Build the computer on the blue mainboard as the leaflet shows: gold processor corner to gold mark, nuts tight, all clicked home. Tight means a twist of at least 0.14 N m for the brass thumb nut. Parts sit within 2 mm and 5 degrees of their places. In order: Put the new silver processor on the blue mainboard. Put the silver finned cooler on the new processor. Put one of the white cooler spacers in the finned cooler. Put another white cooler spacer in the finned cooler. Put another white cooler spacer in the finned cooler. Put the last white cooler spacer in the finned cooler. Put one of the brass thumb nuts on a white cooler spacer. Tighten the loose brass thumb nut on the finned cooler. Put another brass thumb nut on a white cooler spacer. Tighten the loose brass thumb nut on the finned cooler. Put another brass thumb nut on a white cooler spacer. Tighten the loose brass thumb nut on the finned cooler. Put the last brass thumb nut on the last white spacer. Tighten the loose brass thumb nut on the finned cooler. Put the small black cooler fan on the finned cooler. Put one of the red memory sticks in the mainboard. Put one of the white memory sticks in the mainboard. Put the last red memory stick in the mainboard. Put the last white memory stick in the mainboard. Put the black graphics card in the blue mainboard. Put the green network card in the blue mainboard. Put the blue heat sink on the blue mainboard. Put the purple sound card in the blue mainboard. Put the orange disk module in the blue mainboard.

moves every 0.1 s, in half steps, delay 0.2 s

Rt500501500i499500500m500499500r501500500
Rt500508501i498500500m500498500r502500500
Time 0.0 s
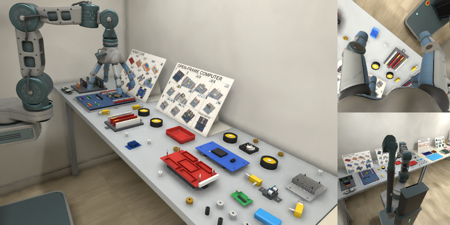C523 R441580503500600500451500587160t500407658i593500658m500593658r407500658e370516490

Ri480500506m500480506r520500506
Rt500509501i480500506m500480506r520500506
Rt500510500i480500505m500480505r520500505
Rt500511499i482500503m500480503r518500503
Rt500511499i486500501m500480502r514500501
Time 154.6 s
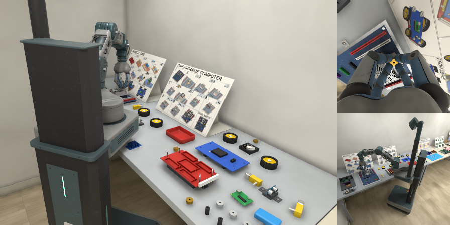C523 R426623643500600499565500424015t500484657i517500656m500517656r483500656e420535575

R500500498500552500500i476502485m502475485r523502486
Ri476502485m502475485r523502486
Rt500514493i476502485m502475485r523502486
Ri476502485m502475485r523502486
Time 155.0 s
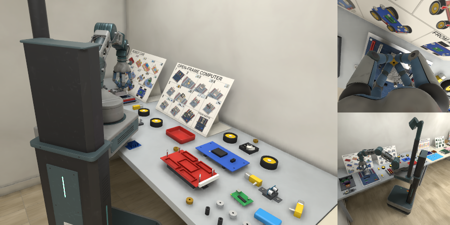C523 R426623643500600500530500405015t500484657i517500656m500517656r483500656e419535575

R500500500500500500500t500513494i478502487m502478487r521502488
Rt500506497i490501495m501490495r510501495
Rt500499500i501500500m500501500r499500500
Rt500497500i503500500m500503500r497500500
Rt500495500i504500500m500504500r496500500
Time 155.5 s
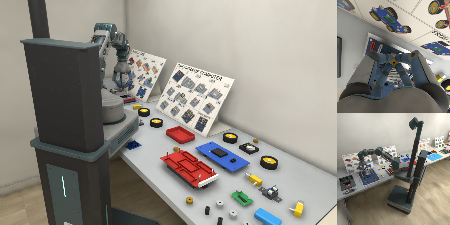C523 R426623643500600500530500405016t500483657i517500656m500518656r483500656e419535575

hold
Rt500498500
Rt500498500i502500500
R502498500t500498501i502500501m500501501r498500501
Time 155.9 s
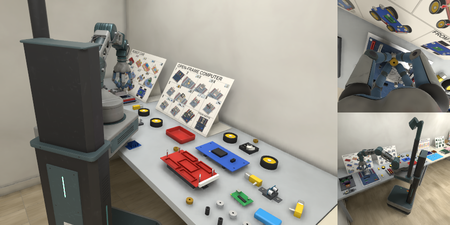C523 R426623643500600500530500405025t500478657i521500656m500522656r479500656e419535575

R502494500i502500501m500502501r498500501
R500488500i502500501r497500501
R500488500500480500500t500499500
R500492500500450500500
R502496500500422500500e500500500
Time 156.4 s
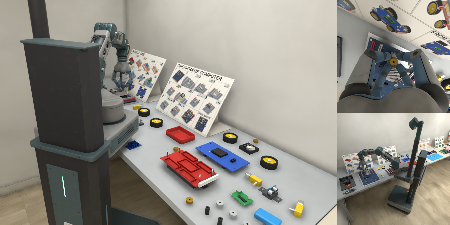C523 R426622643500600500532500405028t500476658i523500657m500524657r477500657e419534574

R500498500500400500500
R498500498500388500500
R500500500500384500500
R502500500500384500500
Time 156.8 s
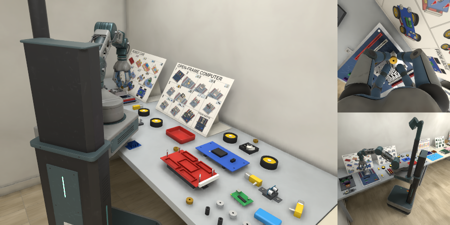C523 R426621643500600500581500442029t500476658i524500657m500524657r476500657e420533575

R500498500500384500500
R500498500500384500500
R500500500500384500500
R502500500500384500500e504498501
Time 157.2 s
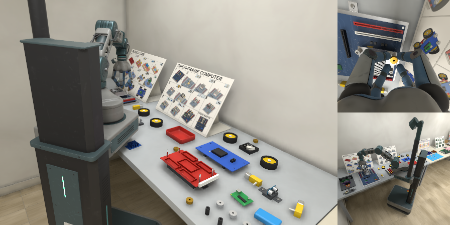C523 R426621643500600500599500514029t500476658i524500657m500524657r476500657e421532575

R500500500500384500500
R498500500498384500500
R500500500498386500500
R502500500500386500500
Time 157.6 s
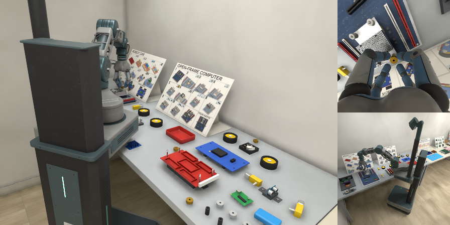C523 R426621643500600500544500590029t500476658i524500657m500524657r476500657e422530576

R500498500500384500500
R500498500500384500500
R500500500500384500500e503498504
R500500500500384500500
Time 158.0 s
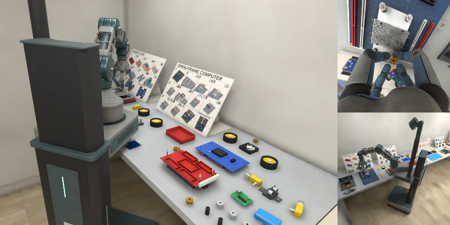C523 R426621643500600500460500592029t500476658i524500657m500524657r476500657e425528576

R498500498500384500500
R502502500500386500500
R502500502500386500500
R500498500500384500500
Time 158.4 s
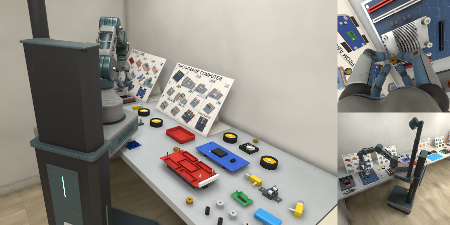C523 R426621643500600500404500529029t500476658i524500657m500524657r476500657e426527576

R500498498500384500500
R500500500500384500500
R500500500500386500500
R500506500500398500500e502502502
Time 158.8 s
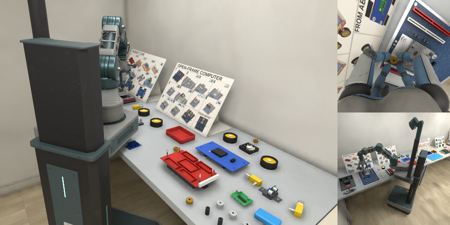C523 R426621643500600500416500446029t500476658i524500657m500524657r476500657e429527577

R500512500500418500500
R498512498500448500500
R502508500500480500500
R502502500500496500500
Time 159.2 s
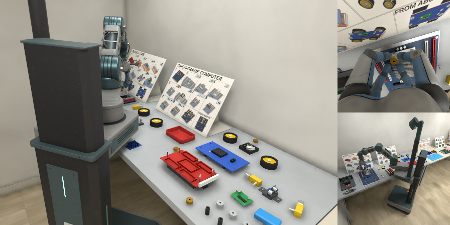C523 R426623643500600500469500405029t500476658i524500657m500524657r476500657e429527578

hold
hold
hold
Rt500505500i495500500m500496500r505500500
